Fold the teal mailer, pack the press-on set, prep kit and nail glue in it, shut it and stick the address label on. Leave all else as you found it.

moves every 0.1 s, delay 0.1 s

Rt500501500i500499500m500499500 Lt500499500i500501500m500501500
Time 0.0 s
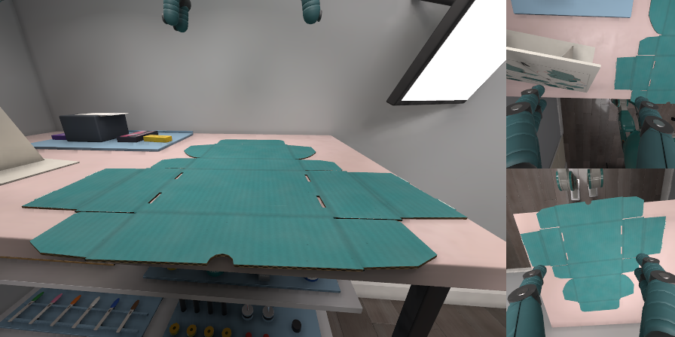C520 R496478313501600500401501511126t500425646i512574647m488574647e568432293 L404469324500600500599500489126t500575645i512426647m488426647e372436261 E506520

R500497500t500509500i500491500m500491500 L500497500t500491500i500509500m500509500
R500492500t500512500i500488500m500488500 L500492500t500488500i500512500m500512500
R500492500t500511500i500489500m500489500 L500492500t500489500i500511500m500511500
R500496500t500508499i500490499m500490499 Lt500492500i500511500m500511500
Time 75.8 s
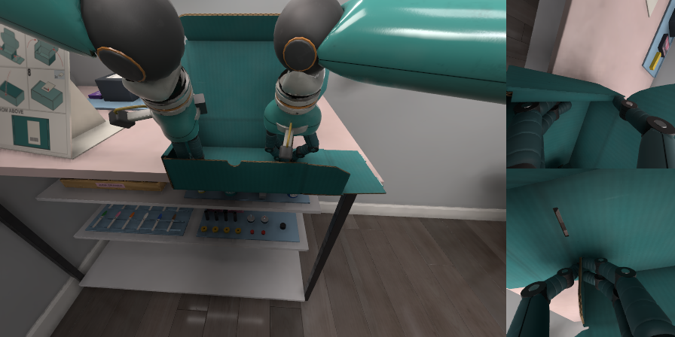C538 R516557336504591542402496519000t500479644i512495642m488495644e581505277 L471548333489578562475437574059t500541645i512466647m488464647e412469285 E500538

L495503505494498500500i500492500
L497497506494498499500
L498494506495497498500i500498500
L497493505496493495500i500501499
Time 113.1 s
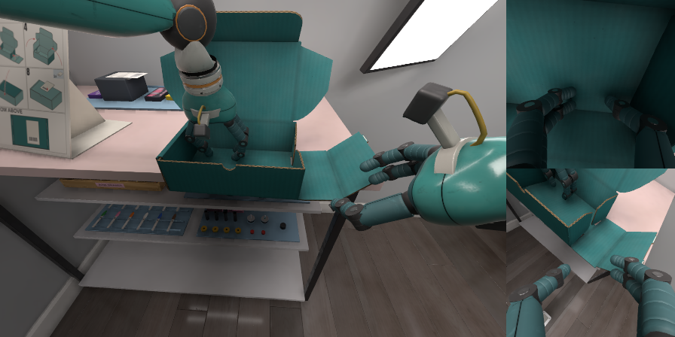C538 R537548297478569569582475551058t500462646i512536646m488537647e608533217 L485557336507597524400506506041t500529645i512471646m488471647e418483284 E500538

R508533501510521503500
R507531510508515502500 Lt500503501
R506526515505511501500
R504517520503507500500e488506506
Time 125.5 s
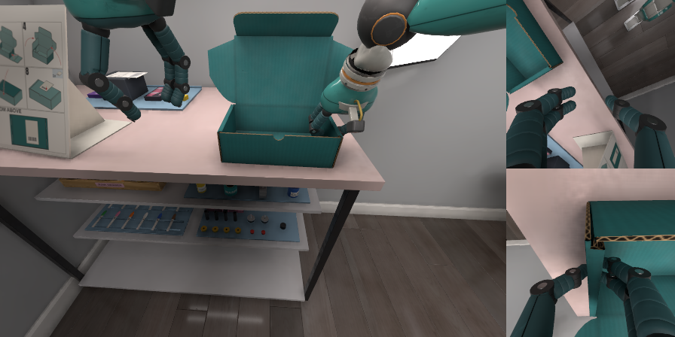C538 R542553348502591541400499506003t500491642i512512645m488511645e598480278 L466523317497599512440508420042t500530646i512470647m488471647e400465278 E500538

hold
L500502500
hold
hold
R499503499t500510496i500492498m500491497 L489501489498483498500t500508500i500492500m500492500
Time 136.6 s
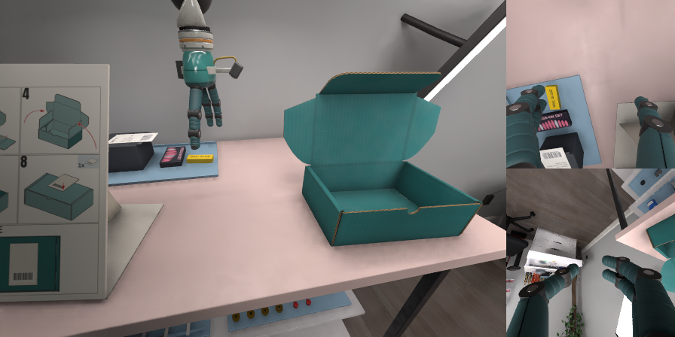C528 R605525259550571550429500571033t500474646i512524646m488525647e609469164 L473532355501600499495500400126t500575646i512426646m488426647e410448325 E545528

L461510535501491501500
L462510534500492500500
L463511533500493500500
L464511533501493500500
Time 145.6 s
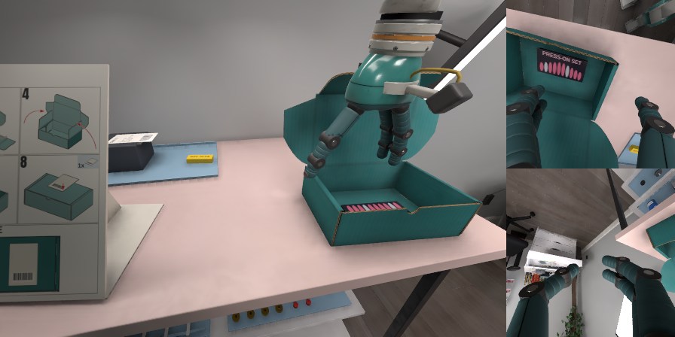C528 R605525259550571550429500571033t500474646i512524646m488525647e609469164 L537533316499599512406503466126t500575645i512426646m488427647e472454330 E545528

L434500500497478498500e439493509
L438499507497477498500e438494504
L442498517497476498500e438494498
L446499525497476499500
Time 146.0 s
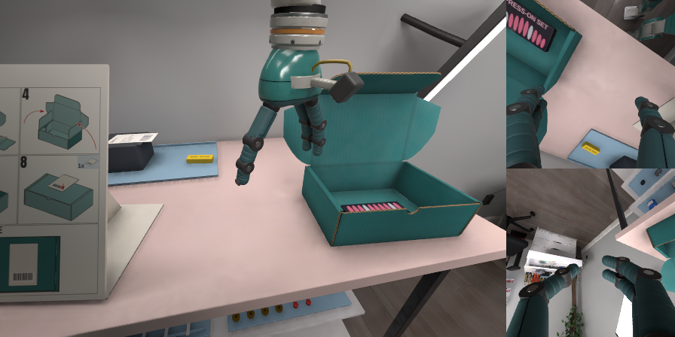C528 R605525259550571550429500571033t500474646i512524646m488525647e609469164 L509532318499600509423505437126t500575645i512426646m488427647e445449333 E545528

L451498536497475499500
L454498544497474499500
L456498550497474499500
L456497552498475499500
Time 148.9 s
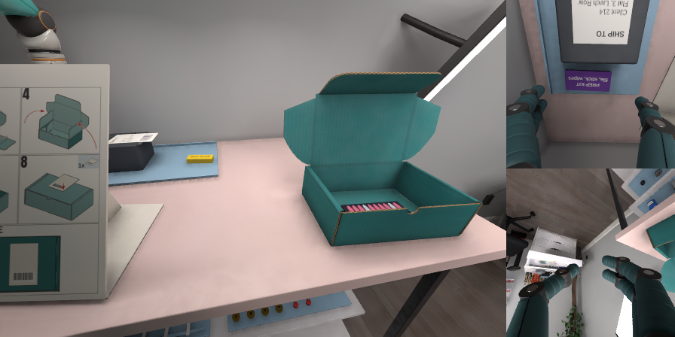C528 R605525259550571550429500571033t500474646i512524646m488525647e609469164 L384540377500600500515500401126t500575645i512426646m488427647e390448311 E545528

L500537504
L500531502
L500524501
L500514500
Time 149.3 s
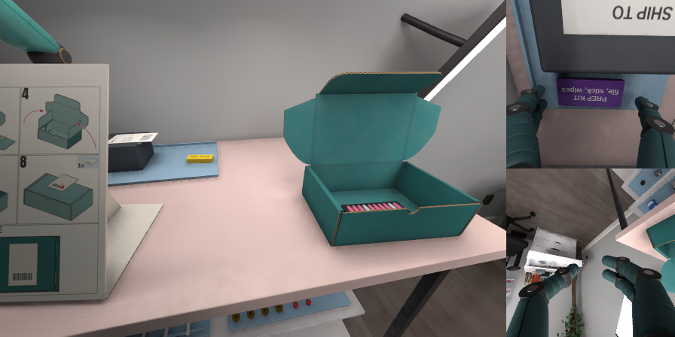C528 R605525259550571550429500571033t500474646i512524646m488525647e609469164 L384556379500600500515500401126t500575645i512426646m488427647e395456318 E545528

hold
hold
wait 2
L500501500t500495500i500505500m500504500
Li500506500m500505500
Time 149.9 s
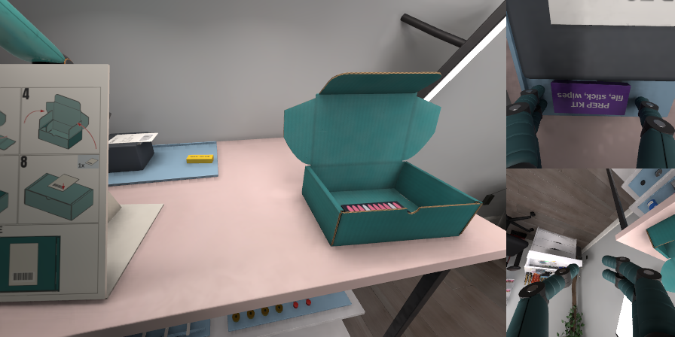C528 R605525259550571550429500571033t500474646i512524646m488525647e609469164 L384560379500600500515500401126t500575645i512426646m488427647e396458319 E545528

L500502500t500495500i500506500m500505500
Lt500496500i500505500m500504500
L500502500t500496500i500505500m500504500
Li500505500m500504500
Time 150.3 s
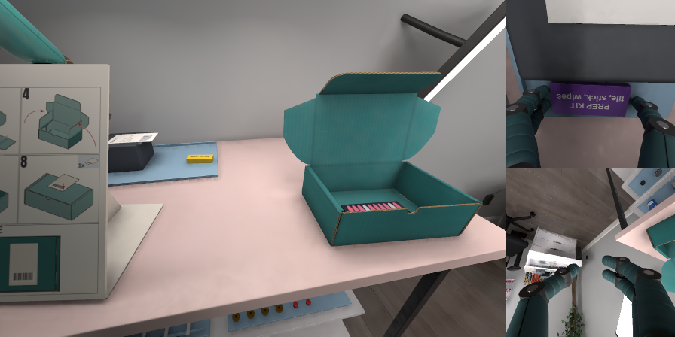C528 R605525259550571550429500571033t500474646i512524646m488525647e609469164 L384560379500600500515500401118t500569646i512434647m488433647e396458319 E545528

L500502501t500497500i500505500m500504500
Lt500497500i500505500m500504500
L500501500t500496500i500505500m500504500
Lt500496500i500506500m500504500
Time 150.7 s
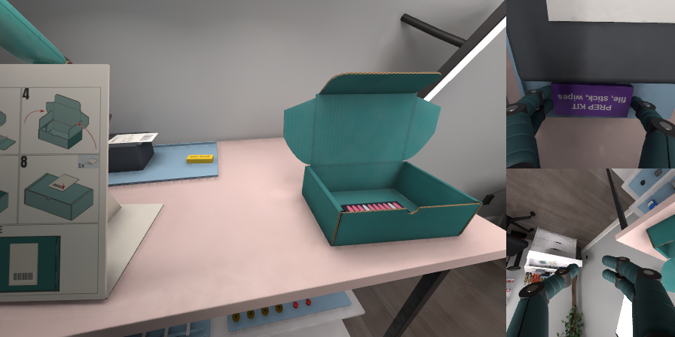C528 R605525259550571550429500571033t500474646i512524646m488525647e609469164 L384561379500600500515500401110t500566645i512439646m488438647e397459320 E545528

Lt500501500i500501500m500504500
Lm500505500
Lm500505500
Lm500505500
Lt500495501i500504501m500502501
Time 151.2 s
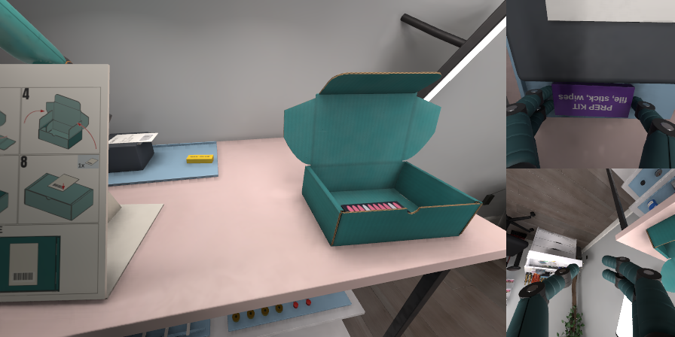C528 R605525259550571550429500571033t500474646i512524646m488525647e609469164 L384561379500600500515500401109t500567645i512440646m488441646e396458320 E545528

Lt500490502i500507501m500504501
Lt500485502i500511501m500508501
L500500500t500486502i500512501m500510501
L499489500m500511501
L498476500t500487501
L497464499
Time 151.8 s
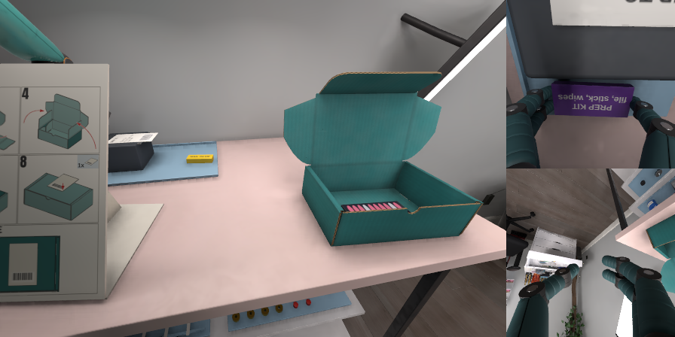C528 R605525259550571550429500571033t500474646i512524646m488525647e609469164 L384558379500600500515500401105t500564646i512441646m488442646e396457319 E545528

L499459499
L503458499
L510460500
L525468500
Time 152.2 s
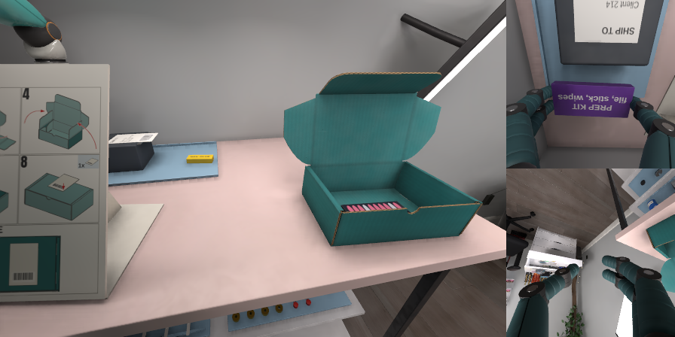C528 R605525259550571550429500571033t500474646i512524646m488525647e609469164 L385540379500600501515501401105t500564645i512441646m488442646e391449312 E545528

L541478499
L555487499499501500500
L563493499499502500500
L567496497500503499500
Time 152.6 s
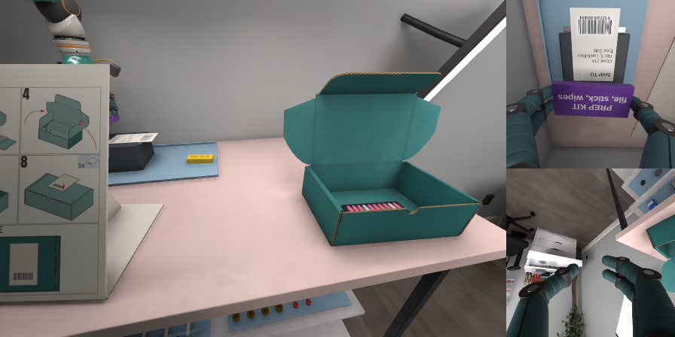C528 R605525259550571550429500571033t500474646i512524646m488525647e609469164 L403531378500600500513500401105t500564645i512441646m488442646e389445309 E545528

L567496495500503499500
L566497490500504500500
L564498485500506500500
L563499480500507499500
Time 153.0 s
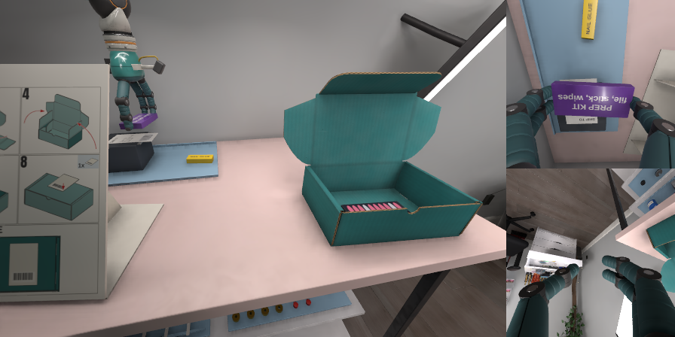C528 R605525259550571550429500571033t500474646i512524646m488525647e609469164 L432530375499600500508500400105t500564645i512441646m488442646e394447314 E545528

L561500475500508499500
L560501470500511500500e517502512
L557502466500513500500
L555501462500514500500
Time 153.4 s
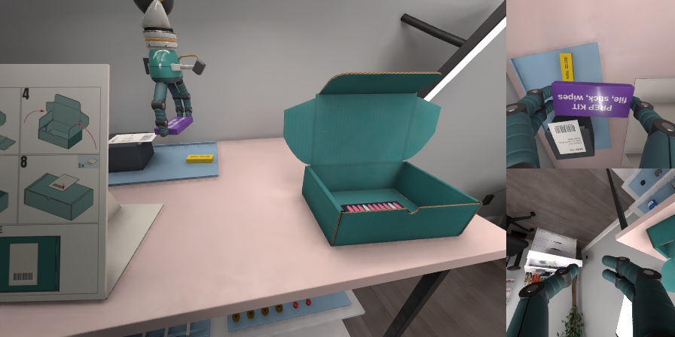C528 R605525259550571550429500571033t500474646i512524646m488525647e609469164 L458530363500600501493501400105t500564645i512441646m488442646e400449319 E545528

L551503458501516501500
L549502455502519501500
L546502453501522501500e529504515
L544502450501524501500e534503515
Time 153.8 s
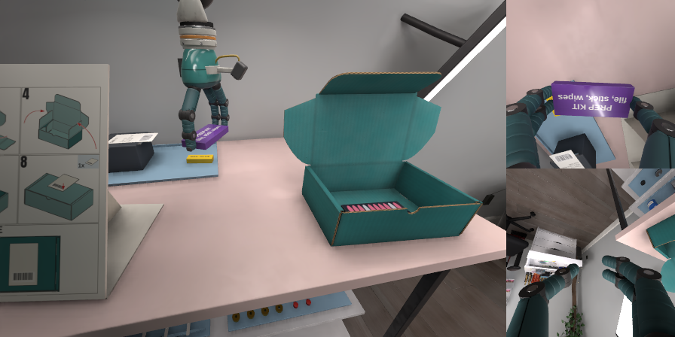C528 R605525259550571550429500571033t500474646i512524646m488525647e609469164 L480531344498600503468503405105t500564645i512441646m488442646e409451325 E545528

L542503449502525501500e538505515
L542502453503525501500e544506514
L544503460502525502500e551507513
L548502470502524502500e556507510
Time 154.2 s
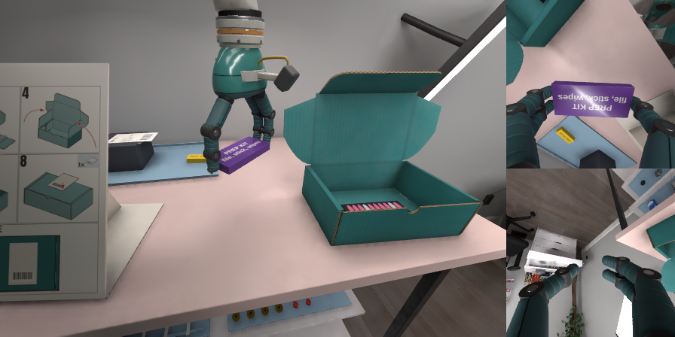C528 R605525259550571550429500571033t500474646i512524646m488525647e609469164 L498532323498600508435505424105t500564645i512441646m488442646e426452332 E545528

L550504479501522502500e557508506
L552504488501520502500
L555502496501519501500
L557502502501519501500
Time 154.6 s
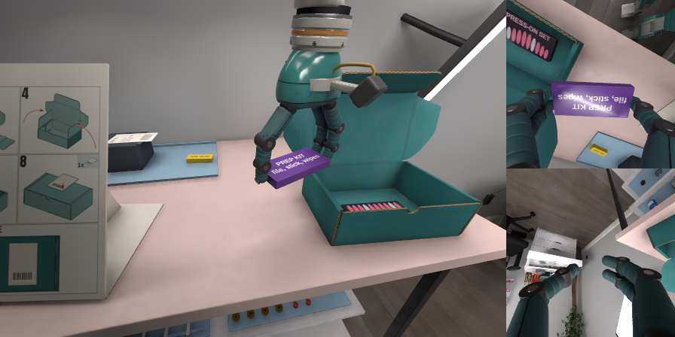C528 R605525259550571550429500571033t500474646i512524646m488525647e609469164 L520533315498599510414503449105t500564645i512441646m488442646e450456335 E545528

L557502505502518502500
L557503506502518502500
L556505506501517501500e548507482
L548509506500515501500
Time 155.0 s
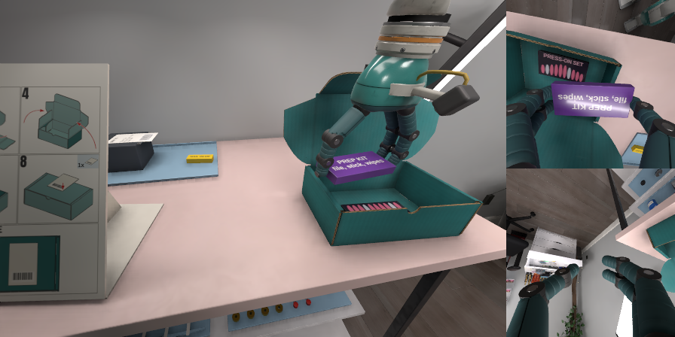C528 R605525259550571550429500571033t500474646i512524646m488525647e609469164 L545534317498599512403501474105t500564645i512441646m488442646e473460330 E545528

L538514505499512500500
L524525504498508500500
L513532503497504499500
L505535502496502499500
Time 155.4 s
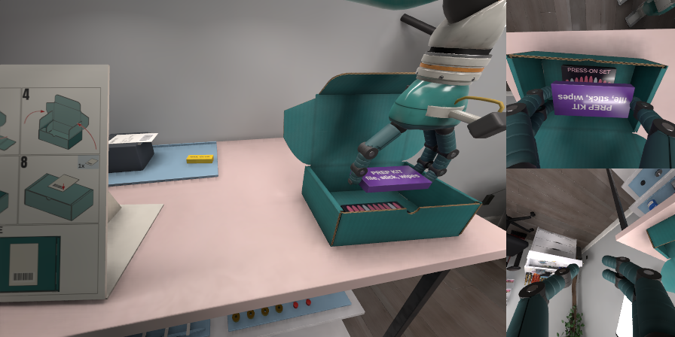C528 R605525259550571550429500571033t500474646i512524646m488525647e609469164 L559543318499600510401500489105t500564645i512441646m488442646e487466323 E545528

L501533502495501499500
L500527501
L500520500498500499500
L500511500
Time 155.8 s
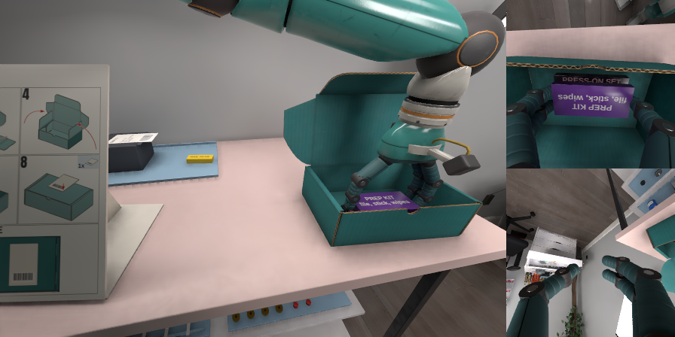C528 R605525259550571550429500571033t500474646i512524646m488525647e609469164 L560556319500600504400500490105t500564645i512441646m488442646e489476322 E545528

hold
hold
hold
L500502500t500492502i500506501m500506501
L500503500t500499500i500501500m500501500
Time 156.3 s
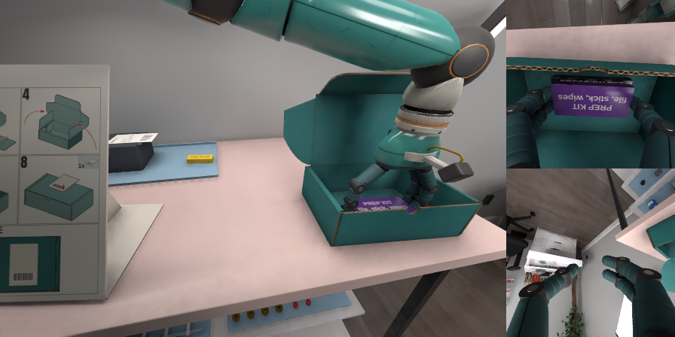C528 R605525259550571550429500571033t500474646i512524646m488525647e609469164 L560558319500600503400501490105t500564645i512441646m488442646e489477322 E545528

Lt500501500i500499500m500499500
L500499500t500502500i500497500m500497500
L500491500501500501500t500503500i500496500m500496500
L500481499503500501500t500504500i500493500m500494500e501484501
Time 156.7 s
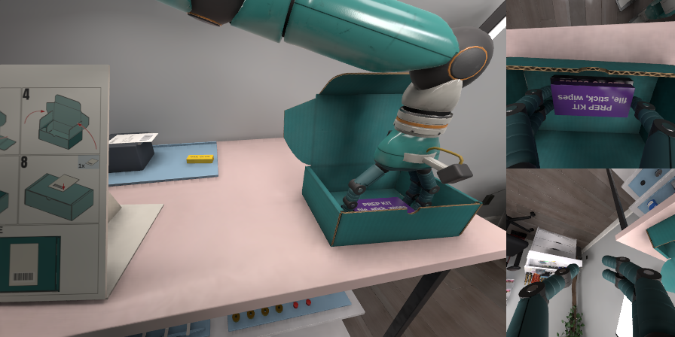C528 R605525259550571550429500571033t500474646i512524646m488525647e609469164 L560558319500600503400500490110t500566645i512439646m488439646e489478322 E545528

L500466499505499500500t500501500i500495500m500496500e500475502
L498457499505499501500i500498500e497471503
L490458499504500501500t500498501
L479466497503501501500
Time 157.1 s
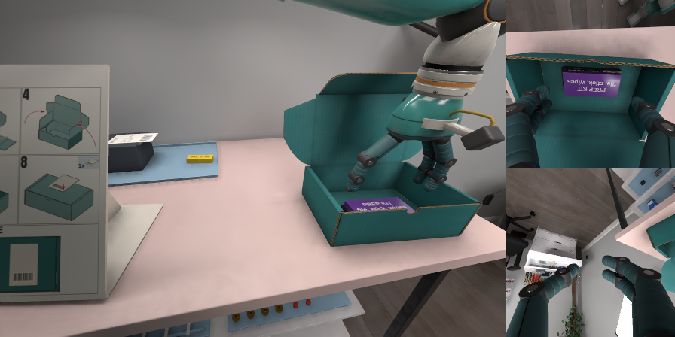C528 R605525259550571550429500571033t500474646i512524646m488525647e609469164 L559543318499599510401500490116t500568645i512434646m488435646e488468323 E545528

L465476496
L451486495
L440494494i500500501
L435497494498501500500e444488516
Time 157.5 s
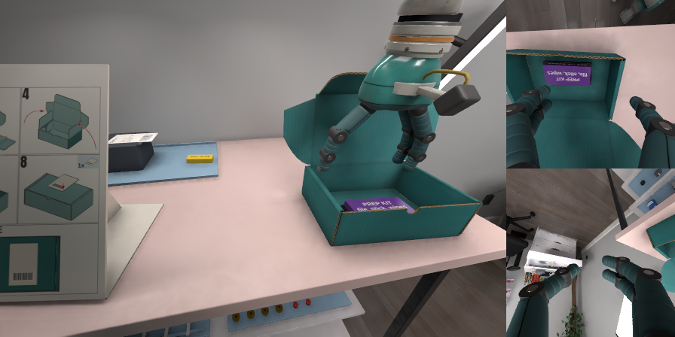C528 R605525259550571550429500571033t500474646i512524646m488525647e609469164 L542533317499599513400501491115t500567646i512434646m488435646e475460329 E545528

L435499496497501501500e441489512
L436499499497501501500e440491507
L441498507497501500500e440492501
L445498517497501501500
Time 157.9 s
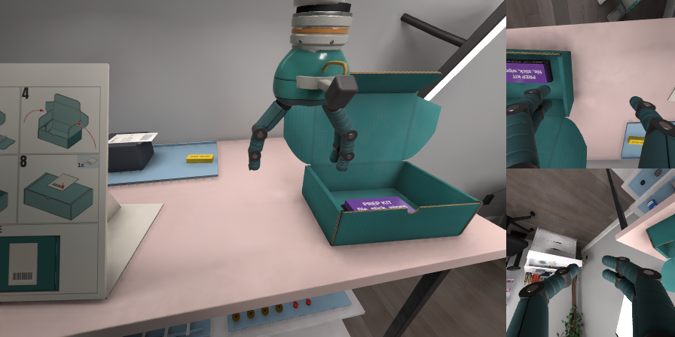C528 R605525259550571550429500571033t500474646i512524646m488525647e609469164 L514532316500599510400501493115t500567646i512434647m488435646e450455335 E545528

L451498529497501501500
L456499538496501501500
L461498547496501500500
L464498553497501500500
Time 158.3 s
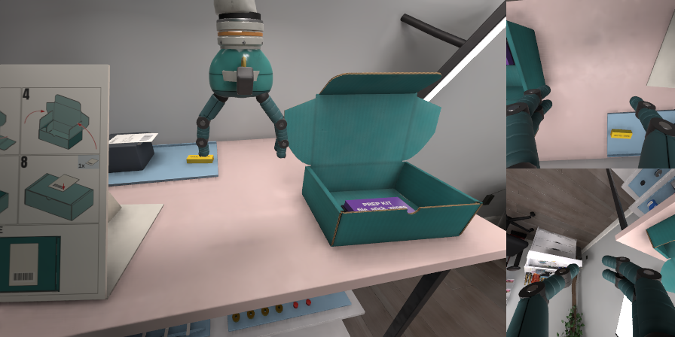C528 R605525259550571550429500571033t500474646i512524646m488525647e609469164 L494532330500600505400500494115t500567646i512434647m488435646e425453332 E545528

L466501555497501500500
L468504553498501501500
L469508551498501501500
L470511548499501500500e496503499
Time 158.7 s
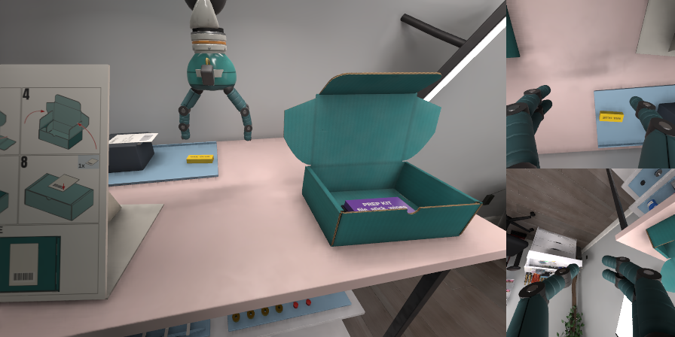C528 R605525259550571550429500571033t500474646i512524646m488525647e609469164 L480532353500600501400500495115t500567646i512434647m488435646e413452328 E545528

L471515545500501500500e500504501
L473517543500502500500e504506503
L473519542
L475518539
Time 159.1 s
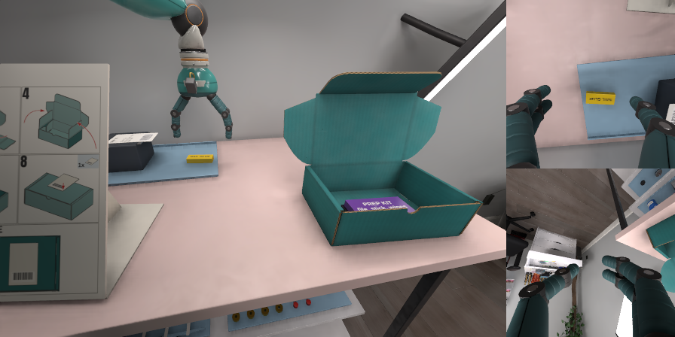C528 R605525259550571550429500571033t500474646i512524646m488525647e609469164 L468539372500600499400500497115t500567646i512434647m488435646e413454328 E545528

L484512524
L495504508
hold
hold
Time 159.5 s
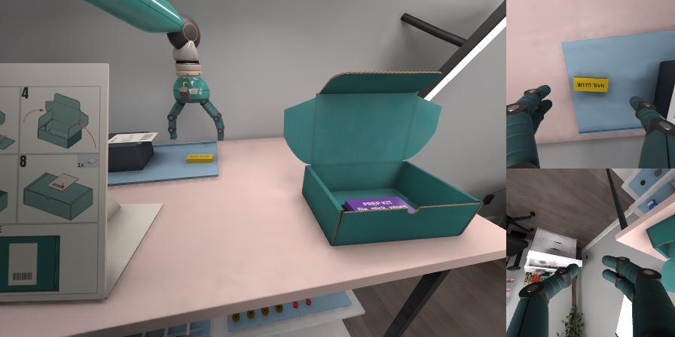C528 R605525259550571550429500571033t500474646i512524646m488525647e609469164 L462543381501600500400501497115t500567646i512434647m488435646e415458329 E545528

L500500500
hold
L500503500t500492500i500508500m500506500
L500507499t500489500i500511500
L500511499
